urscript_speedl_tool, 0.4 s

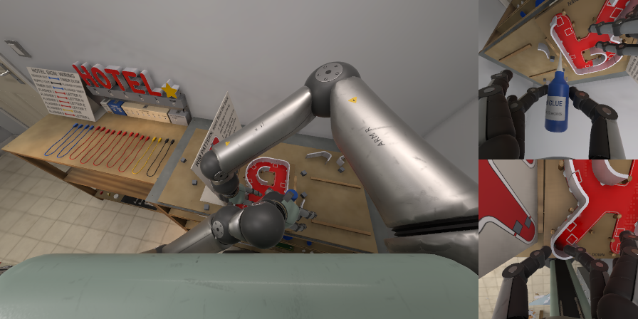R -12 631 242, 12 98 14, 99 -11 -9, 19, tips 0 -20 145, 23 95 135, 0 16 147, -23 95 135. L 143 481 177, 44 78 45, -71 -2 71, 27, tips 0 24 144, 23 -78 145, 0 -21 147, -23 -78 145. Base. Head 0 55. Camera 729, 0 82 57, 100 0 0

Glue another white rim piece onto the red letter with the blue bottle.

speedl(in_tool([0.164, 0.206, 0.016, -0.06, -0.10, 0.63]), a=5) # right
rq_move(218) # right
set_thumb([0.000, 0.000, 0.000]) # right
set_index([0.000, 0.005, -0.004]) # right
set_middle([0.000, 0.000, 0.000]) # right
set_ring([0.000, 0.007, -0.005]) # right
speedl(in_tool([-0.001, -0.001, 0.002, 0.00, 0.00, 0.00]), a=5) # left
rq_move(229) # left
set_thumb([0.000, 0.000, 0.000]) # left
set_index([0.000, 0.000, 0.000]) # left
set_middle([0.000, 0.000, 0.000]) # left
set_ring([0.000, 0.000, 0.000]) # left
set_base([0.000, 0.000, 0.000])
set_head([0.00, 0.00])
